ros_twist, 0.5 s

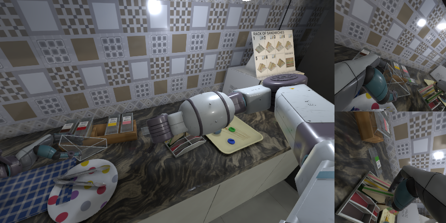R 587 -383 120, -4 -71 -70, 99 -12 7, 6, tips 22 39 153, 24 74 155, 9 56 79. L 696 47 155, -18 -86 -47, -98 20 1, 52, tips 22 -22 153, 30 -93 155, 6 -94 154. Base. Head -34 35. Camera 176 -50 595, 68 -46 -57, -56 -83 0

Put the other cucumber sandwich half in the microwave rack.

right_twist: {linear: {x: -0.001, y: -0.008, z: -0.031}, angular: {x: 0.14, y: -0.02, z: 0.02}}
right_gripper: {position: 0.000}
right_thumb: {thumb_x: 0.000, thumb_y: 0.000, thumb_z: 0.000}
right_index: {index_x: 0.000, index_y: 0.000, index_z: 0.000}
right_middle: {middle_x: 0.000, middle_y: 0.000, middle_z: 0.000}
left_twist: {linear: {x: 0.000, y: 0.000, z: 0.000}, angular: {x: 0.00, y: 0.00, z: 0.00}}
left_gripper: {position: 0.037}
left_thumb: {thumb_x: 0.000, thumb_y: 0.000, thumb_z: 0.000}
left_index: {index_x: 0.000, index_y: 0.000, index_z: 0.000}
left_middle: {middle_x: 0.000, middle_y: 0.000, middle_z: 0.000}
cmd_vel: {linear: {x: 0.000, y: 0.000}, angular: {z: 0.000}}
head: {pan: 0.00, tilt: 0.00}
